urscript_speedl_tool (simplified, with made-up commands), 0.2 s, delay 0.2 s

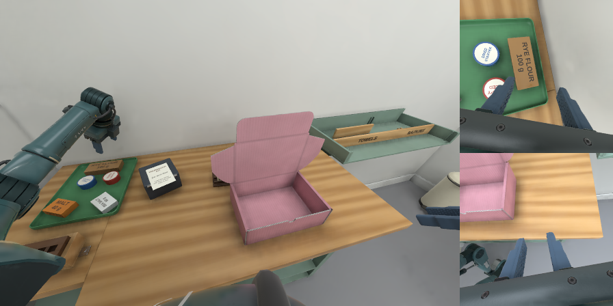R 420 299 182, -26 79 56, 91 0 42, 33. L -482 334 512, -43 88 22, 18 -16 97, 67. Base. Camera 473, 0 60 80, 100 0 0

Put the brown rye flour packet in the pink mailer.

right: speedl(in_tool([0.000, 0.000, 0.000, 0.00, 0.00, 0.00]), a=5)
right: rq_move(179)
left: speedl(in_tool([0.053, 0.005, 0.067, 0.52, -0.06, -0.47]), a=5)
left: rq_move(100)
set_base([0.000, 0.000, 0.00])
